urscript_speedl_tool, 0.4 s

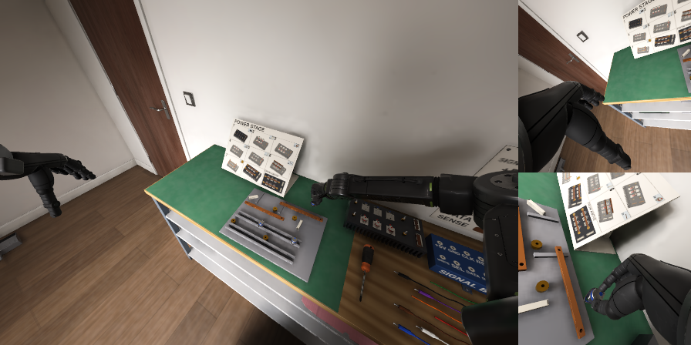R 228 548 460, 0 100 0, -16 0 99, 7, tips 13 25 104, 13 51 105, 6 38 53, -9 36 47, -18 35 43. L -376 258 241, 0 100 0, 13 0 -99, 81, tips 13 10 103, 18 -89 104, 3 -90 105, -11 -90 102, -24 -88 86. Base. Camera 662, 0 65 76, 100 0 0

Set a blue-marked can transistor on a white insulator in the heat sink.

speedl(in_tool([-0.228, -0.017, 0.003, -0.02, 0.01, 0.01]), a=5) # right
rq_move(255) # right
set_thumb([0.000, 0.000, 0.000]) # right
set_index([0.000, 0.000, 0.000]) # right
set_middle([0.000, 0.000, 0.000]) # right
set_ring([0.000, 0.000, 0.000]) # right
set_little([0.000, 0.000, 0.000]) # right
speedl(in_tool([0.001, 0.000, 0.000, 0.00, 0.00, 0.00]), a=5) # left
rq_move(0) # left
set_thumb([0.000, 0.000, 0.000]) # left
set_index([0.000, 0.000, 0.000]) # left
set_middle([0.000, 0.000, 0.000]) # left
set_ring([0.000, 0.000, 0.000]) # left
set_little([0.000, 0.000, 0.000]) # left
set_base([0.000, 0.000, 0.000])
